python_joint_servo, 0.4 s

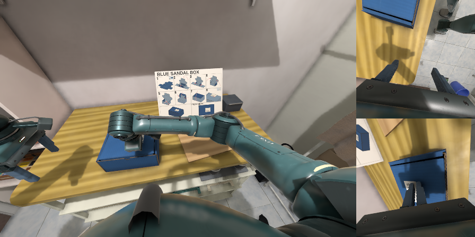R joints 67 0 -79 94 41 -101 -3, 451 82 118, 44 -2 -90, -90 5 -44, 6. L joints 124 78 -122 120 -83 88 -51, 366 351 186, 0 0 -100, -100 2 0, 86. Torso joints 393. Base. Head -11 42. Camera 112 -16 527, 73 -14 -67, -19 -98 0
right.servo_j([1.172, -0.005, -1.377, 1.634, 0.708, -1.771, -0.057])
right.gripper.move(0.006)
left.servo_j([2.162, 1.360, -2.131, 2.093, -1.456, 1.531, -0.896])
left.gripper.move(0.086)
torso.move(0.393)
base.move(0.000, 0.000, 0.000)
head.move(-0.193, 0.733)

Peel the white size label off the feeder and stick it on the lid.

right.servo_j([1.187, -0.021, -1.362, 1.611, 0.720, -1.777, -0.072])
right.gripper.move(0.012)
